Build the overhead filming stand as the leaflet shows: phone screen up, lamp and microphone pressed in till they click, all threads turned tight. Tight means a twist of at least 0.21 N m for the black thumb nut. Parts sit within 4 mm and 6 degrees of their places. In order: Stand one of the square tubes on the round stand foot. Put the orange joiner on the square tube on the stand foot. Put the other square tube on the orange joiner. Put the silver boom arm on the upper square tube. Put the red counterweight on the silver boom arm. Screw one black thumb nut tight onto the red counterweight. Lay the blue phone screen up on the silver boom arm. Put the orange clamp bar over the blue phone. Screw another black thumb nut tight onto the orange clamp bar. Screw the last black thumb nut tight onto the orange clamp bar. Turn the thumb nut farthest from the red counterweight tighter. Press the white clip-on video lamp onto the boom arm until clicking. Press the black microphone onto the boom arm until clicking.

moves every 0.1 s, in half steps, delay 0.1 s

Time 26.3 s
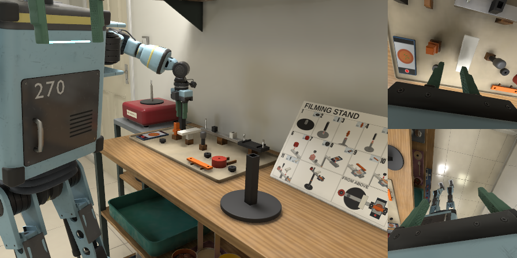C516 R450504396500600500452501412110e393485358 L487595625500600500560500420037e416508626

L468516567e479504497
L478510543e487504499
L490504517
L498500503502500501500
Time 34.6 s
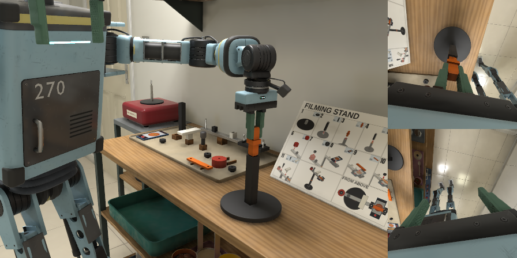C516 R450505396500600500452500412110e393485358 L543571471500600500414500449019e509517541

L499510502
L500510500
L502512501
L500510500
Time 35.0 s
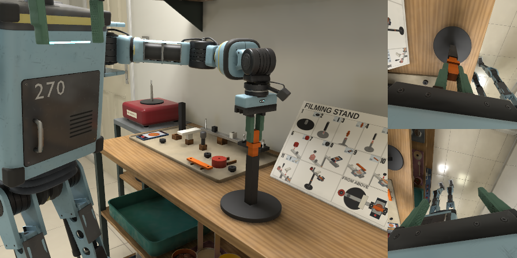C516 R450505396500600500452500412110e393485358 L543574471500600500414500449019e509518541

L500510500
L500510500
L500512500
L500510500
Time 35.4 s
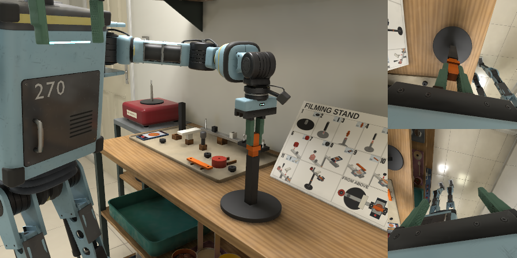C516 R450505396500600500452500412110e393485358 L543576471500600500414500449019e509519541

L500510500
L500510500
L500512500
L500510500
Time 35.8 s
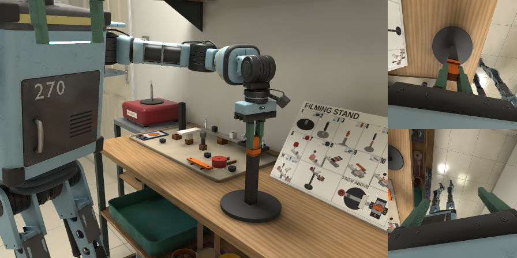C516 R450505396500600500452500412110e393485358 L543579471500600500414500449019e509520541

L500510500
L500510500
L500512500
L499510502
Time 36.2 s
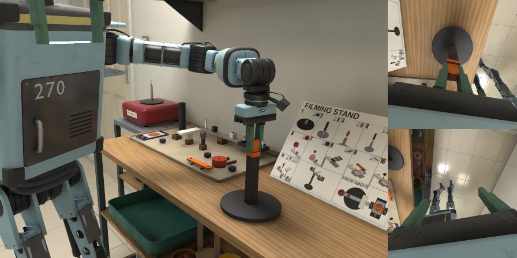C516 R450505396500600500452500412110e393485358 L543580471500600500414500449019e509521541

L500500500500500500500
L502500501
hold
hold
